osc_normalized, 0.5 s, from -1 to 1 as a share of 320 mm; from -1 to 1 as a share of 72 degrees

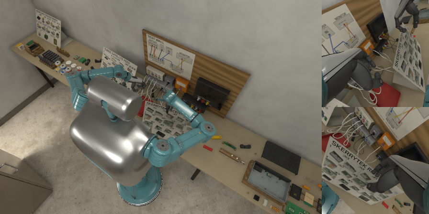R 396 -59 325, -29 -5 -96, 94 17 -29, 32, tips 16 23 124, 21 70 125, 4 70 125. L 407 207 337, -14 -22 -96, -86 51 1, 10, tips 17 -29 107, 18 -65 108, 6 -43 74. Base. Camera -192 -390 1418, 44 30 -84, 57 -82 1

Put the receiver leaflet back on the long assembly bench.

[-0.026, -0.006, 0.006, 0.000, 0.000, 0.000, 0.33, 0.000, 0.000, 0.000, 0.000, 0.000, 0.000, 0.000, 0.000, 0.000, 0.000, 0.000, 0.000, 0.000, 0.000, 0.000, 0.79, 0.000, 0.000, 0.000, 0.000, 0.000, 0.000, 0.000, 0.000, 0.000, 0.000, 0.000, 0.000]
